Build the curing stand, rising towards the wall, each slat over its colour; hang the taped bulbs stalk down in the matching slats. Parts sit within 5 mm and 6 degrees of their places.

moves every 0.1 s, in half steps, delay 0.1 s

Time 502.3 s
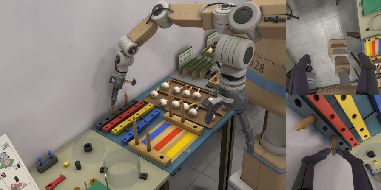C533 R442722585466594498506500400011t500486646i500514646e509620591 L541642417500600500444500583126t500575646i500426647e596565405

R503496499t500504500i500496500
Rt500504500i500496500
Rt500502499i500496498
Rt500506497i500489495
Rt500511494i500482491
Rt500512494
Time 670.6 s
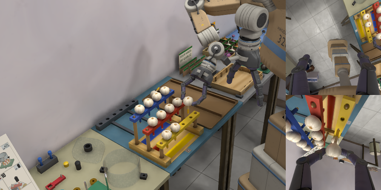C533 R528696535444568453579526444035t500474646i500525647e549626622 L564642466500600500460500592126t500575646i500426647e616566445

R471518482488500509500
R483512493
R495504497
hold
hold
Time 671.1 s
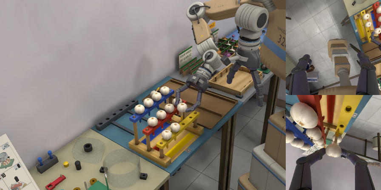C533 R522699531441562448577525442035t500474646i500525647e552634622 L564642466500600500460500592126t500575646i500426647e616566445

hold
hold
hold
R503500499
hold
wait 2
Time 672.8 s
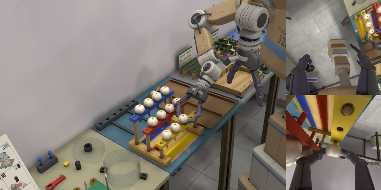C533 R523714530443562445578520441035t500474646i500525647e554642620 L564642466500600500460500592126t500575646i500426647e616566445

hold
R504502500
hold
hold
R503498499500500500500
hold
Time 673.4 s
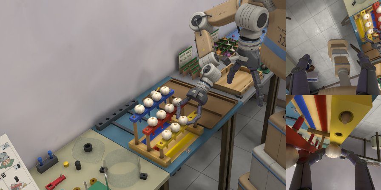C533 R523716530443561445578520441035t500474646i500525646e555644619 L564642466500600500460500592126t500575646i500426647e616566445

R503498499
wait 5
Rt500510497i500484495
Rt500505499i500492498
Rt500499500i500501500
Rt500498500i500502500
Rt500496500i500504500
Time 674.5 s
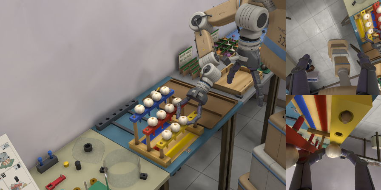C533 R523716530443561445578520441037t500473646i500526647e555644619 L564642466500600500460500592126t500575646i500426647e616566445

Rt500493500i500508500
Rt500495500
Ri500504500
hold
hold
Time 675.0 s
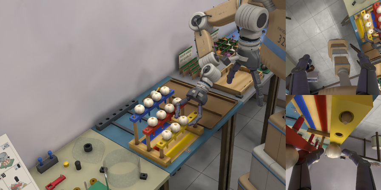C533 R523716530443561445578520441051t500466646i500534647e555644619 L564642466500600500460500592126t500575646i500426647e616566445

R503496499
R508488502
R516478509
R519466515502500501500
R523450517503498499500
R513434530508496498500
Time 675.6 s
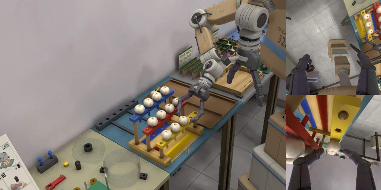C533 R526711533443562446578520441051t500466646i500534647e555642622 L564642466500600500460500592126t500575646i500426647e616566445

R499422549516492495500
R482424576526488494500
R467438603534486491500
R460458617538486489500
R456472624539488487500
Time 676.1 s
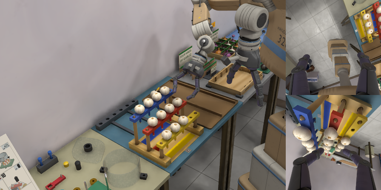C533 R522694552452575454585527454051t500466646i500534647e558622636 L564642466500600500460500592126t500575646i500426647e616566445

R454486623539488487500e520460527
R453498620536486488500
R451508621538486489500
R452520619538486489500
R453530613537486490500
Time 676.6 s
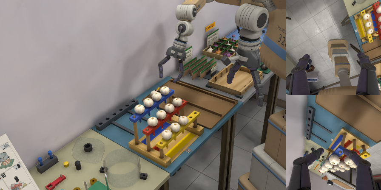C533 R510694586465591477592529475051t500466646i500534647e565613644 L564642466500600500460500592126t500575646i500426647e615565444

R456542608537486490500
R458558603537486490500
R461570593537488490500e453514448
R466584580536488492500e450524437
R470590564535486494500
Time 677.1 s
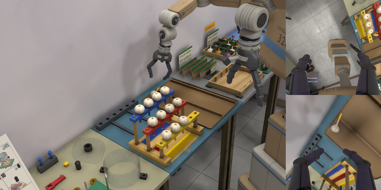C533 R498710615477597504597523497051t500466646i500534647e558615637 L564642466500600500460500592126t500575646i500426647e616565444

R481590544532488495500
R489582526525490495500
R496564512517494498500
R500546504509496500500
R503524499504498502500
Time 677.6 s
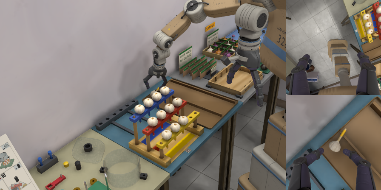C533 R494730624481596522598517509051t500466646i500534647e548628619 L564642466500600500460500592126t500575646i500426647e616566444

R503510499
hold
R505496498
hold
hold
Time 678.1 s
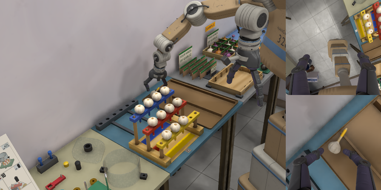C533 R494734624480595524598517511051t500466646i500534647e548631617 L564642466500600500460500592126t500575646i500426647e616566444

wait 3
R504494500
hold
hold
R503498499t500501500i500499500
R502514501t500505500i500495500
R500532504
R500534504t500505500i500495500
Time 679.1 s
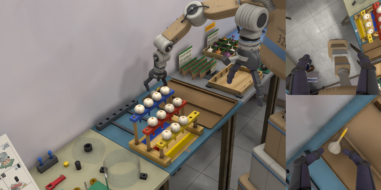C533 R494736625481595524598517510048t500467646i500533647e548632616 L564642466500600500460500592126t500575646i500426647e616566444

R501524503t500505500i500495500
R502510501t500505500i500495500
Rt500505500i500495500
Rt500502499i500496499
Rt500505498i500490497
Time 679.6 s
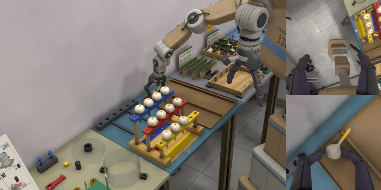C533 R493742625481595524598517511037t500474646i500527647e548638611 L564642466500600500460500592126t500575646i500426647e616566444

Rt500510497i500484495
Rt500511497i500484495
Rt500512497
Ri500484496
R505492498t500511497
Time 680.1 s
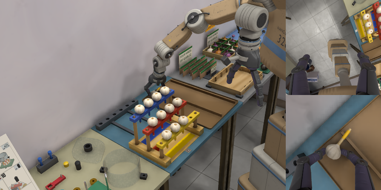C533 R493742625480595524598518511034t500475646i500525646e548638611 L564642466500600500460500592126t500575646i500426647e616566444

R505478498i500484495
R505460498
R512436499494500503500
R520416497482500508500
R532398483467500514500
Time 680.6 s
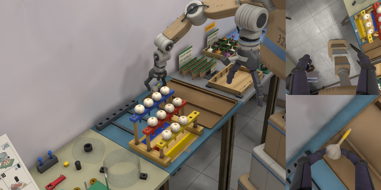C533 R494732625478596520597520510034t500475646i500525646e549631618 L564642466500600500460500592126t500575646i500426647e616566444

R543390466458500518500
R553394449453502520500
R558406431450502521500
R562420415450500521500
R564434407450500521500
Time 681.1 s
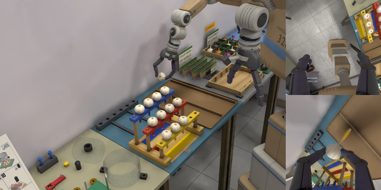C533 R506706611461590483592540497034t500475646i500525646e571616649 L564642466500600500460500592126t500575646i500426647e616566444

R565448401450500521500
R566458395449500523500
R566470390449500523500
R563478386449500523500
R560486385449500523500
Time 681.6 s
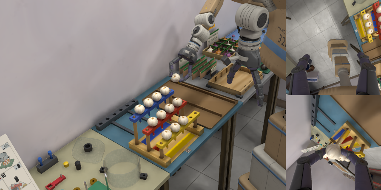C533 R522695582444565449582552476034t500475646i500525646e586615657 L564642466500600500460500592126t500575646i500426647e616566445

R555494384449500523500e417572447
R549506388452502522500e416614423
R544516392455504521500e440642409
R531522405461502518500e470634411
R516526424469502515500e496608427
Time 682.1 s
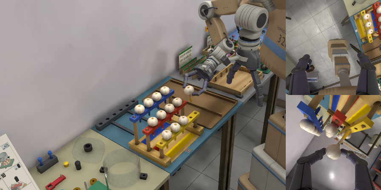C533 R533695552435527429572551453034t500475646i500525646e569637642 L564642466500600500460500592126t500575646i500426647e615566444

R502526449482502508500e505572448
R494520469491502504500
R494510486
hold
hold
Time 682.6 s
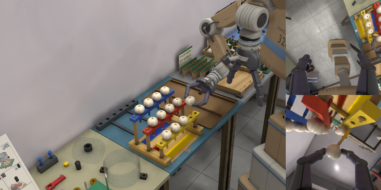C533 R532700542433514427568549446034t500475646i500525646e569654630 L564642466500600500460500592126t500575646i500426647e616566445

hold
hold
hold
R503498499
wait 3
R507508495506500510500
R510518494510500519500e518530487
R509522496507500517500e522530489
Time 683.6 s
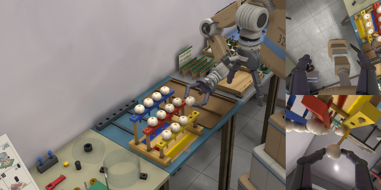C533 R533701542432514428567552447034t500475646i500525646e569655629 L564642466500600500460500592126t500575646i500426647e616566445

R506524497504500509500
R504532497
R500540500
R500542500
R500540500
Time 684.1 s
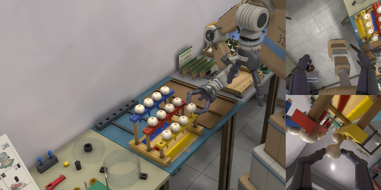C533 R533710541432510428563559449034t500475646i500525646e574663625 L564642466500600500460500592126t500575646i500426647e616566445

R502532501
R503520499
R503510499
hold
hold
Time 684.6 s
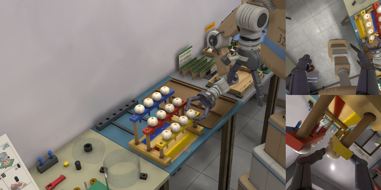C533 R533717541431510428562559449034t500474646i500524646e577667621 L564642466500600500460500592126t500575646i500426647e615566445

Ri500486496
R503498499500500500500
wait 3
R503496499
hold
hold
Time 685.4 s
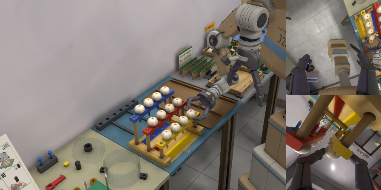C533 R533717541431510428563559449034t500474646i500524646e577667621 L564642466500600500460500592126t500575646i500426647e615566445

hold
Ri500487497
Rt500506499i500494499
Rt500499500i500500499
Rt500497500i500502500
Rt500496500i500504500
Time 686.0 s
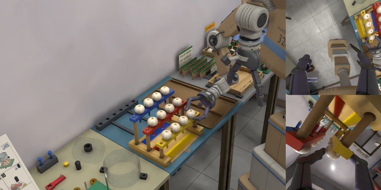C533 R533717541431510428563559449036t500473646i500526646e577667622 L564642466500600500460500592126t500575646i500426647e615566445

Rt500489500i500512501
Rt500482500i500519501
Rt500486500i500516500
hold
hold
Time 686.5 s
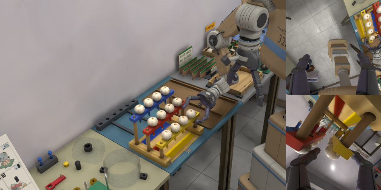C533 R533717541431510428563559449069t500456646i500542647e577667622 L564642466500600500460500592126t500575646i500426647e615566445

hold
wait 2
R512494504
R523490512502500501500e512496520
R535482519e522492535
R545472522e529488543
